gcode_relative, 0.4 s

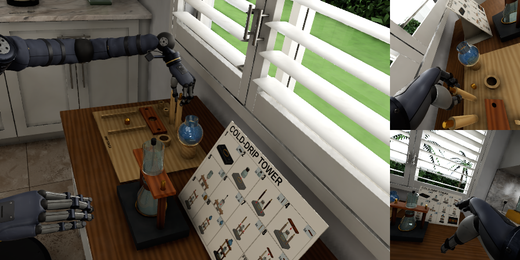R 579 -166 1040, 30 61 -73, 77 30 57, 96, tips 15 -12 123, 21 106 124, 4 106 125, -13 107 122, -28 104 102. L 549 585 912, 0 0 -100, -94 35 0, 16, tips 15 -32 124, 24 -62 125, 6 -63 125, -10 -40 66, -21 -39 59. Base. Camera 916 -548 1562, -21 81 -55, 94 31 10

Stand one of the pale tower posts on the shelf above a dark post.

T2 G91 G1 X0.3 Y0.0 Z2.5 A0.0 B0.0 C0.0 S0.0
T2 M100 (thumb) 0.5 -2.3 -0.2
T2 M100 (index) -0.4 2.6 -1.1
T2 M100 (middle) 0.1 1.1 -0.2
T2 M100 (ring) 0.1 0.1 -3.7
T2 M100 (little) 0.5 -1.0 -2.5
